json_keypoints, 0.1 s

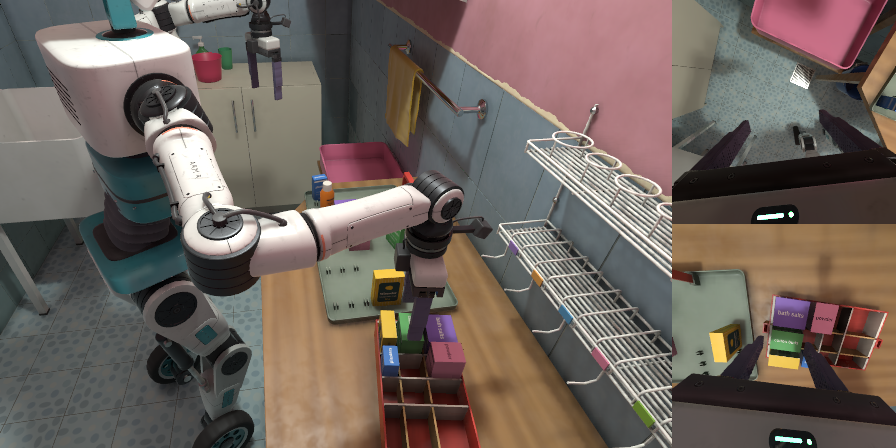R 263 -619 112, 0 0 -100, -66 -75 0, 75. L 521 257 226, 0 0 -100, 0 -100 0, 128. Base. Camera -160 -888 687, 52 60 -61, 76 -65 2
{"right": {"points": [263.0, -618.9, 231.9, 294.9, -583.5, 112.0, 232.1, -654.3, 111.7]}, "left": {"points": [520.6, 257.2, 345.9, 520.7, 183.2, 226.0, 520.5, 331.2, 225.9]}, "base": [0.0, 0.0, 0.000]}

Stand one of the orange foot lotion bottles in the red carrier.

{"right": {"points": [277.9, -581.6, 247.7, 298.9, -558.0, 127.7, 257.3, -604.9, 127.7]}, "left": {"points": [520.8, 257.0, 345.8, 520.9, 183.0, 225.8, 520.7, 331.0, 225.8]}, "base": [0.0, 0.1, 0.000]}
